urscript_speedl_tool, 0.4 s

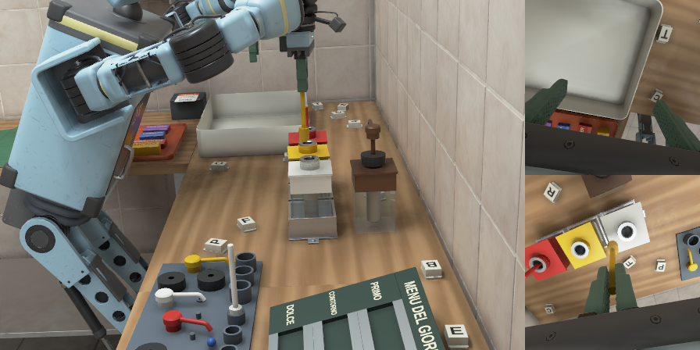R 66 358 1588, 0 100 0, -16 0 -99, 9. L -49 393 2197, 0 100 0, -4 0 -100, 110. Base. Camera 684, -2 33 94, 100 6 0

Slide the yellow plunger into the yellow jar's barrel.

speedl(in_tool([-0.008, -0.178, 0.000, 0.00, -0.01, -0.26]), a=5) # right
rq_move(254) # right
speedl(in_tool([0.000, 0.000, 0.000, 0.00, 0.00, 0.00]), a=5) # left
rq_move(0) # left
set_base([0.000, 0.000, 0.000])
